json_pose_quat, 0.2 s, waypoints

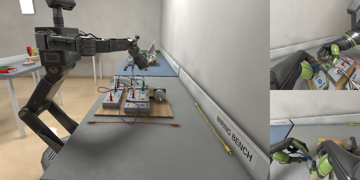R 564 9 179, -27 70 -66, 93 0 -37, 14, tips 17 26 106, 17 68 108, 6 44 74, -10 40 65, -22 40 59. L 562 45 184, -12 -67 -74, -95 29 -10, 2, tips 14 -37 124, 25 -54 126, 6 -53 125, -10 -42 56, -22 -42 51. Base. Camera 608 -1152 407, -6 94 -33, 100 7 0
{"right": {"position": [0.564, 0.009, 0.179], "rotation": [0.388, -0.692, -0.592, -0.140], "gripper": 0.014, "thumb": [0.017, 0.026, 0.106], "index": [0.017, 0.068, 0.108], "middle": [0.006, 0.044, 0.074], "ring": [-0.010, 0.040, 0.065], "little": [-0.022, 0.040, 0.059]}, "left": {"position": [0.562, 0.045, 0.184], "rotation": [0.261, 0.540, -0.759, 0.254], "gripper": 0.002, "thumb": [0.014, -0.037, 0.124], "index": [0.025, -0.054, 0.126], "middle": [0.006, -0.053, 0.125], "ring": [-0.010, -0.042, 0.056], "little": [-0.022, -0.042, 0.051]}, "base": [0.000, 0.000, 0.000]}

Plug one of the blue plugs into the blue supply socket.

{"right": {"position": [0.572, -0.052, 0.186], "rotation": [0.331, -0.670, -0.639, -0.182], "middle": [0.006, 0.044, 0.073], "little": [-0.021, 0.039, 0.060]}, "left": {"position": [0.558, 0.032, 0.168], "rotation": [0.168, 0.502, -0.828, 0.186], "gripper": 0.000, "thumb": [0.016, -0.050, 0.121], "index": [0.022, -0.047, 0.123], "middle": [0.006, -0.049, 0.123], "little": [-0.021, -0.042, 0.051]}}
